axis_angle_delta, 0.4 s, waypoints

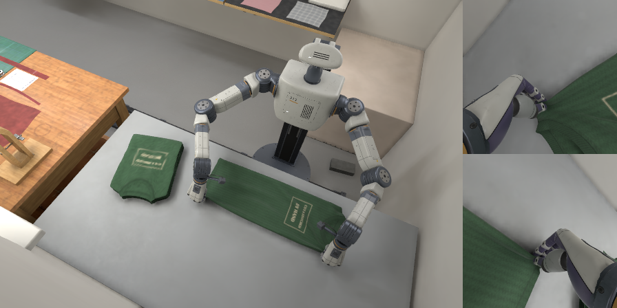R 675 -263 22, -31 1 -95, 95 0 -31, 0, tips 16 41 125, 22 53 126, 3 50 126, -12 47 121, -28 49 109. L 680 344 22, -31 0 -95, -95 0 31, 0, tips 15 -41 125, 22 -52 126, 7 -51 126, -13 -47 121, -28 -49 110. Base. Camera 1159 61 1299, -50 -20 -84, -42 90 4

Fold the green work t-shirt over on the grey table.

right position: 0.5 -0.2 -0.1; rotation: -0.93 0.36 0.02 0.7; thumb: 0.6 4.2 -2.5; index: -0.4 -2.6 -1.3; middle: 0.2 -1.4 -0.8; ring: 0.0 0.0 0.0
left position: 0.6 -0.3 0.0; rotation: 0.67 -0.74 -0.04 0.1; thumb: 0.5 -4.2 -2.5; index: -0.3 2.6 -1.3; middle: -0.2 1.2 -0.7; ring: 0.0 0.0 0.0; little: 0.0 0.0 0.0
